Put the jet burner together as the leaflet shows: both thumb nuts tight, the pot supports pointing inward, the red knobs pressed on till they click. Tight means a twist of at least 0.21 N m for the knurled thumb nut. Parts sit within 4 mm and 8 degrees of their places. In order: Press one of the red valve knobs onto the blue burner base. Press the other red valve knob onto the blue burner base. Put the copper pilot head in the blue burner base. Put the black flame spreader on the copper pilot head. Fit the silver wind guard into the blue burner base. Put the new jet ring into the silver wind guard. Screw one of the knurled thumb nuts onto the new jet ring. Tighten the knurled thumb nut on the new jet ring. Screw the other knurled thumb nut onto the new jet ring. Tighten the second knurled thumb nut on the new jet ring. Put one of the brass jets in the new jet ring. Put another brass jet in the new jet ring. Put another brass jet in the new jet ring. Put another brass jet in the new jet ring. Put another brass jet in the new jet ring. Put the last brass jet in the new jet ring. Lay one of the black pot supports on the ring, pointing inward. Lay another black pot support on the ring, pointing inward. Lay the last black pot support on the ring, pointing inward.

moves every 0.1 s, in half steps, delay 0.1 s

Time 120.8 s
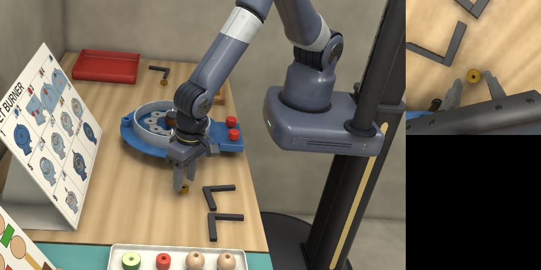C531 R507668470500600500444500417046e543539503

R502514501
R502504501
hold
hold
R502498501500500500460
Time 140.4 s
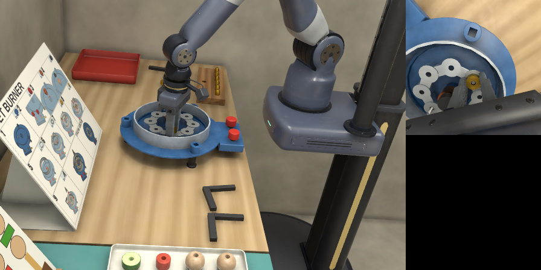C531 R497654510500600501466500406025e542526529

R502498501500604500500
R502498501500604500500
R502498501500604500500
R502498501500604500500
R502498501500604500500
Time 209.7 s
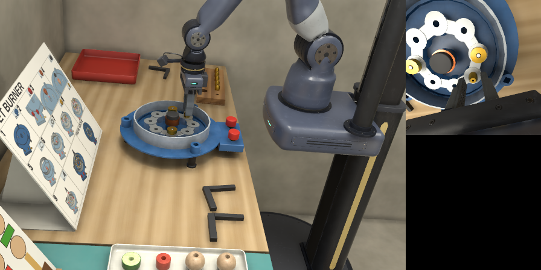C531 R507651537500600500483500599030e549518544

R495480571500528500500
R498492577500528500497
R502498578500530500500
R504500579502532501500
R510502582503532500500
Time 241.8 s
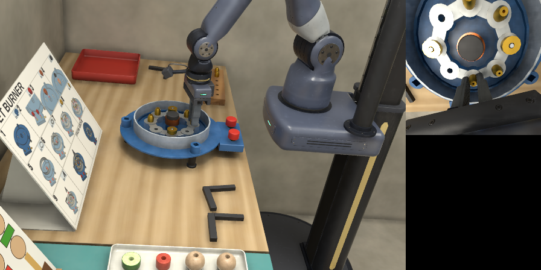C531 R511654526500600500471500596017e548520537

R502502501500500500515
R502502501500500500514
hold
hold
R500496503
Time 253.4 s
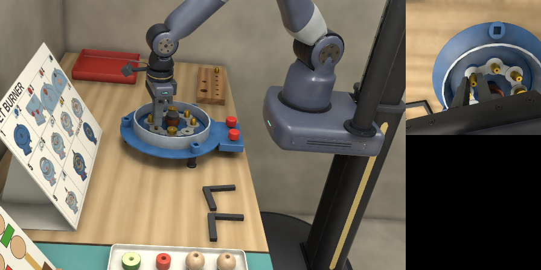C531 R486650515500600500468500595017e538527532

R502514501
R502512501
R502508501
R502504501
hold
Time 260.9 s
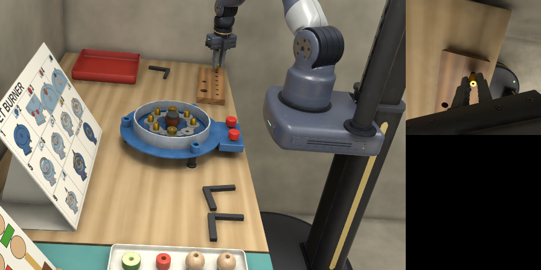C531 R535660654500600501586500550017e561535609

R501484498
R500496500
hold
hold
R491478489500496500500
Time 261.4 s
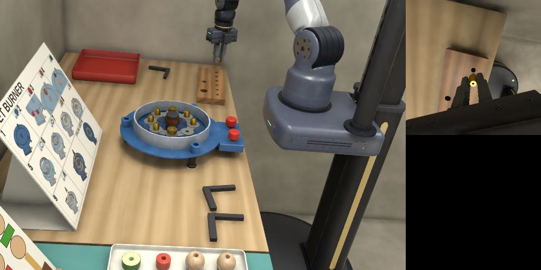C531 R535655654500600500586500550017e562532607

R477460478500492500500
R455456460500486500500
R441466445500480500500
R433472433500476500500
R436480427500476500500
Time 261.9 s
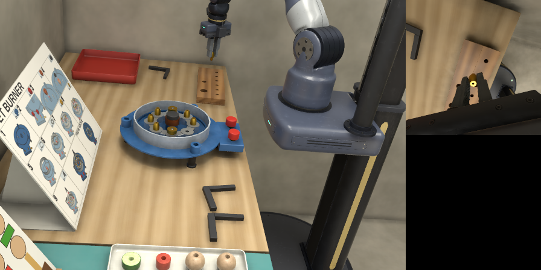C531 R526647647500600501581500559017e560527599

R440486423500476500500
R441490418500476500500
R438490406499474502500
R437490392497470500500
R442490383500466500500
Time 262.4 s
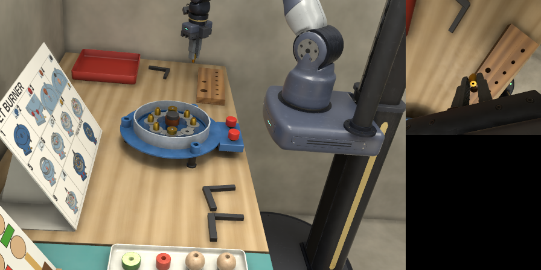C531 R508644625500600501565499576017e552524587

R449490381500466500500
R458490376499466502500
R465492374497466500500
R475492372497466500500
R483490368499466502500
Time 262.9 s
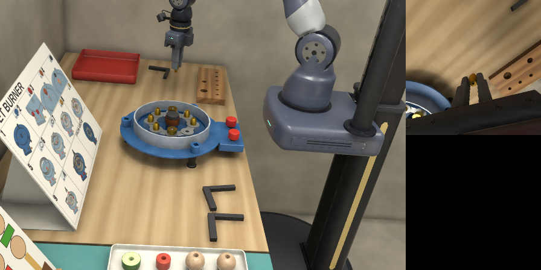C531 R495641592500600501538499593017e547521570

R493490369499464502500
R500490369498464499500
R510492367498464499500
R519492372499464502500
R528492380499466502500
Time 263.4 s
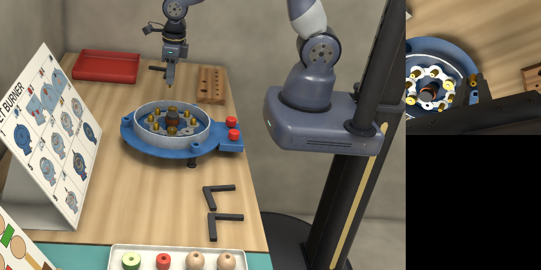C531 R492639557500600501505499600017e549518553

R533494387498466499500
R539498395498468499500
R542506404498470499500
R544520414497472500500
R542534426497474500500
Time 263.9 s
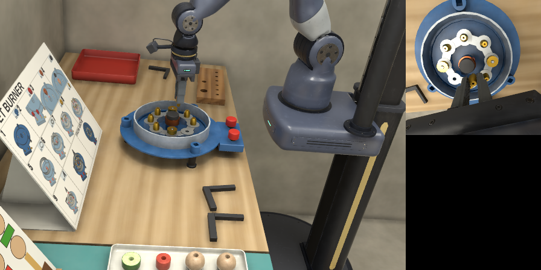C531 R501639526500600501474499597017e554516540

R530540455498484499500
R514536480500492500500
R505526497
R504514501
R502504501
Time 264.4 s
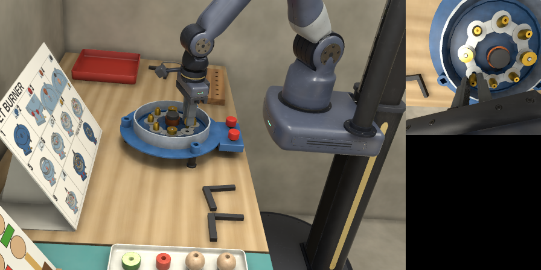C531 R507648515500600501461499592017e551519532

hold
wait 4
R502500504
hold
R502500504
hold
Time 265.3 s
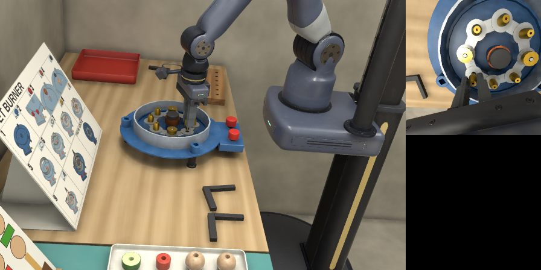C531 R507649515500600501461499592017e550519532

hold
R500502503
R500506503
R502510501
R502514501
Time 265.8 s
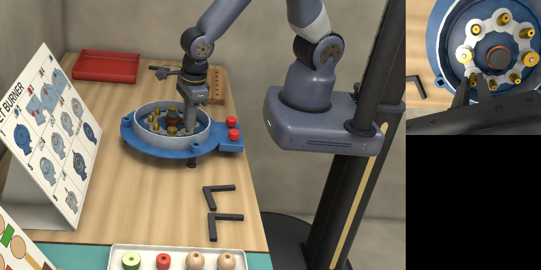C531 R507650515500600501461499592017e549520532

R502514501
R502514501
R502512501
R500510503
hold
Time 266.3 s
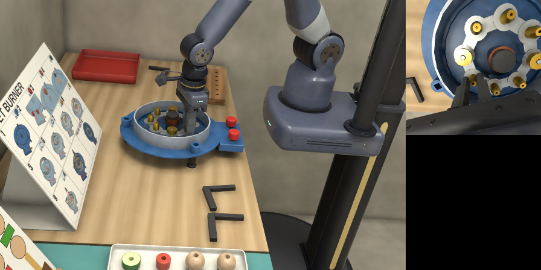C531 R507654515500600501461499592017e547522531

hold
R502502501500500500514
hold
hold
hold
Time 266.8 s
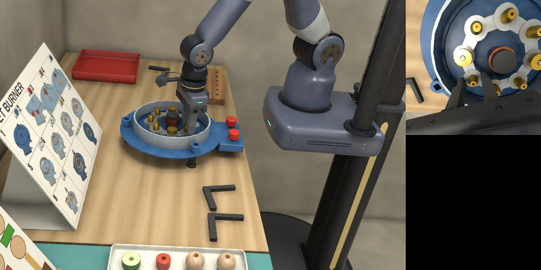C531 R507654515500600501461499592030e546522531

R500486503
R499466502
R502458491500504494500
R508468472502508486503
R509482455504510477500
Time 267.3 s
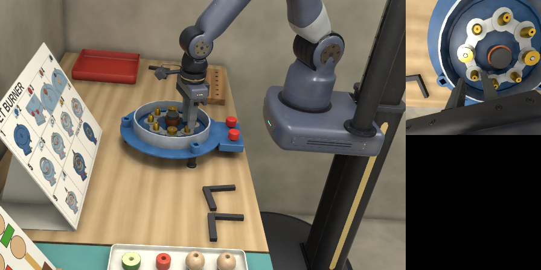C531 R507649515501600500462500593031e550520532

R513488448505510473495
R517488446505510470500
R520488446505508470500
R522488443507508470500
R525486440507508470500
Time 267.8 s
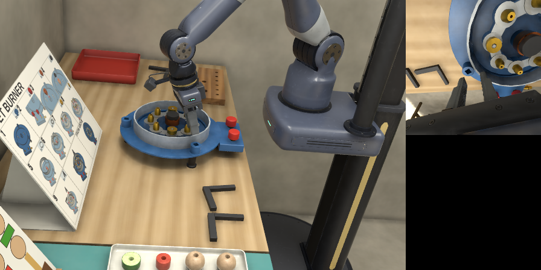C531 R511645499528596504472504596029e545525525

R530482434508506465500
R539480423512504458500
R544492420516504456500
R543516424516500459500
R534544445511498468500
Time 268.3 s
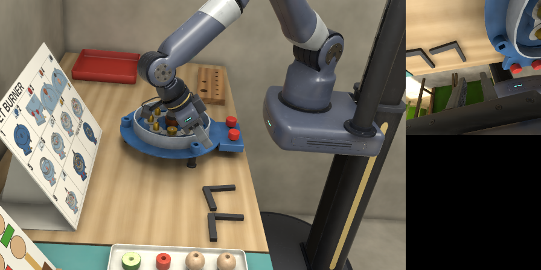C531 R520642479560579513478501598029e538538511

R519572474506500484500
R510578495
R505558504498500499500
R503536505
R502520504
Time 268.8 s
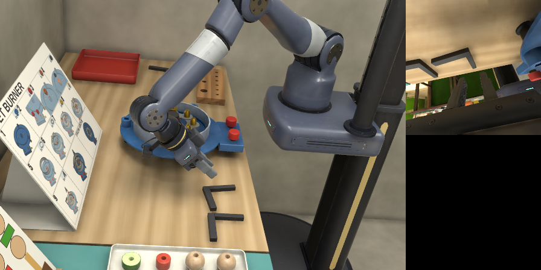C531 R524657473569571516477500597029e531556500

R502508501
hold
hold
hold
R509512505
R518524507
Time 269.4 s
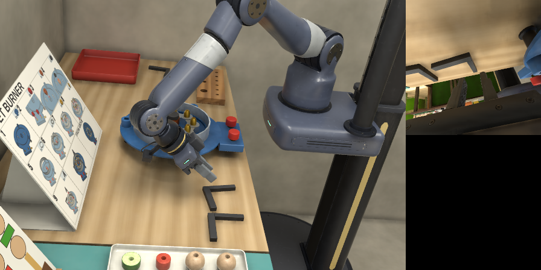C531 R524660474569571516477500597029e530557500

R523534507
R520536507
R513530506
R506520502
R503512503
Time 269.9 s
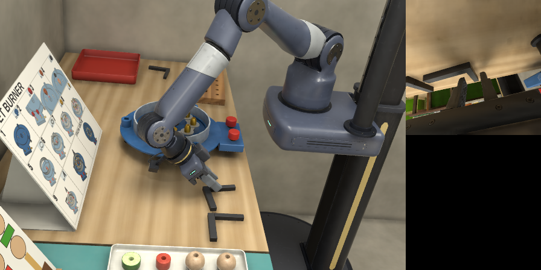C531 R528668475569571516477500597029e529561498

R502506501
hold
R502500501
R502500501500500500472
hold
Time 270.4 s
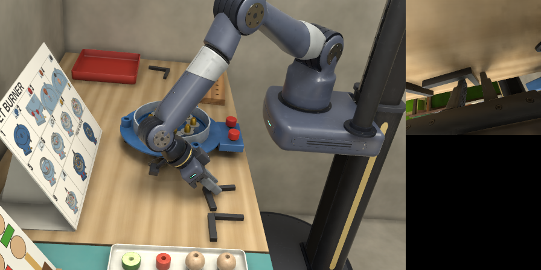C531 R529670475569571516477500597029e529562498

hold
hold
hold
hold
R500496503
R500484503
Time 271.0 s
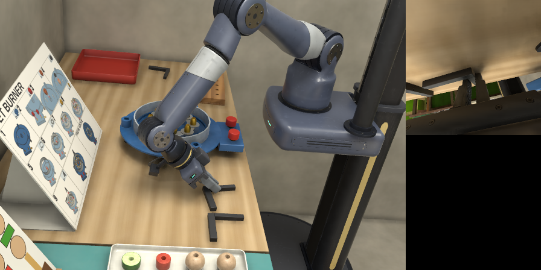C531 R529670475569571516477500597011e529562498

R502470501
R502456501
R502446501
R502452501
R502466501
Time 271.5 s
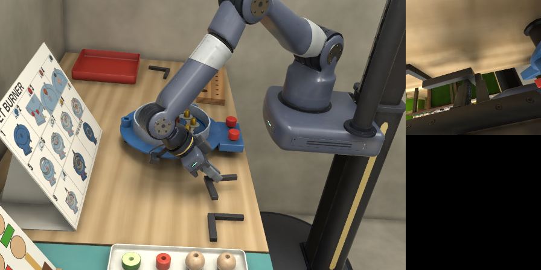C531 R528661475569571516477500597011e531556499

R502484501500500500500
hold
hold
R499474502497500500500
R493448502493500499500
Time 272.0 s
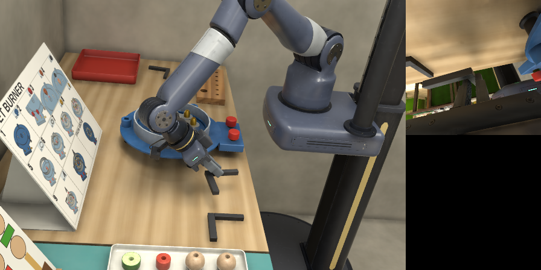C531 R528658475569571516477500597011e532553500

R478424508476494498500
R459412515456488499500
R437426525436482504500
R422450534423478508500
R415472538420476517500
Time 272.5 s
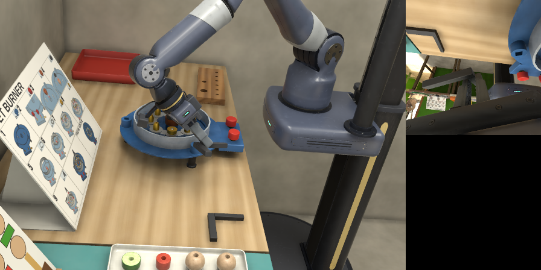C531 R517639479567574495467536587011e534541512

R413484544423476526500
R412486551426476535500
R411486559431476541500
R409484567436476551500
R412482573444478557500
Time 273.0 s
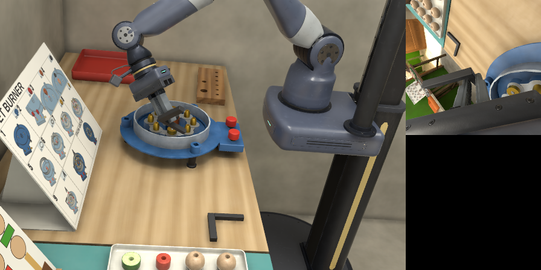C531 R493635492549575456435565538011e528537532

R420482576454480558500
R427484577462482557500
R431490578469482558500
R438496579475484557500
R447512575482488553500
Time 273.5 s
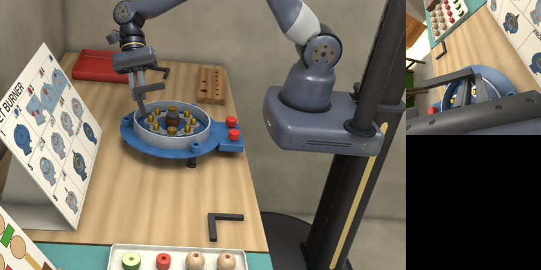C531 R474632511522573436406533506011e527535550

R456526568488490545500
R474532543495494530500
R492528519498498514500
R500522506
R502512501
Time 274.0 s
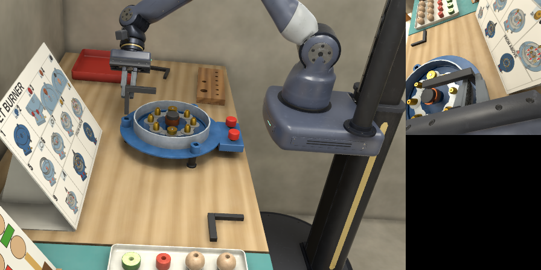C531 R464639525502571430400500497011e524539559

hold
hold
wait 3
R504498501
hold
R503496500
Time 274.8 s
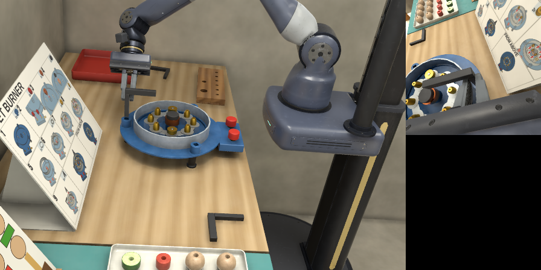C531 R464640525502571430400500497011e524540559

R503496500
hold
hold
R502504501
R500510500499498502500
R501512498
